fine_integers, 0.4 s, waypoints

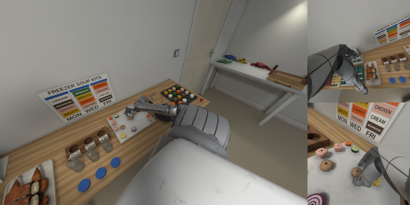R 584 -466 36, 2 29 -96, 100 -6 0, 29, tips 14 20 134, 16 83 136, 7 47 80, -11 44 71. L 473 118 636, 0 0 -100, -100 0 0, 104, tips 9 10 133, 25 -112 135, 6 -113 135, -11 -113 131. Base. Head -59 43. Camera 98 -73 764, 37 -63 -68, -86 -51 0
58430,-46556,3555,-21265,-20050,-3140,2896,1353,1991,13418,1591,8266,13584,691,4748,7984,-1065,4380,7129,47323,11809,63566,22213,-22197,-40,10370,877,994,13308,2488,-11246,13485,649,-11255,13531,-1133,-11321,13129,0,0,0,-10323,7512

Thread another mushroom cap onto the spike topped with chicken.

58409,-46649,2753,-21255,-20039,-3138,1958,1406,2415,13418,1598,7452,13584,696,4758,7946,-1063,4380,7138,47300,11812,63575,22213,-22198,-28,10370,876,994,13308,2488,-11246,13485,649,-11255,13531,-1133,-11321,13129,-9,8,0,-10318,7512
